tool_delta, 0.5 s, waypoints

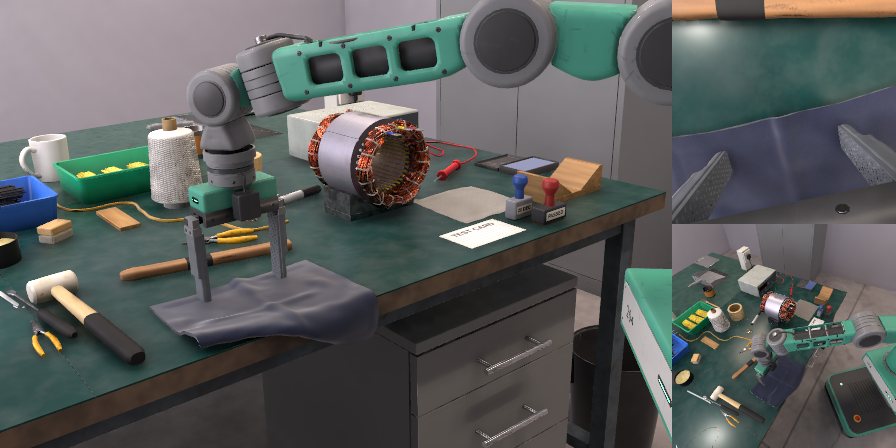R -150 413 956, 1 100 0, 82 -1 58, 109. Camera 1194, -1 33 94, 100 5 0

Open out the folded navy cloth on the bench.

R500502508
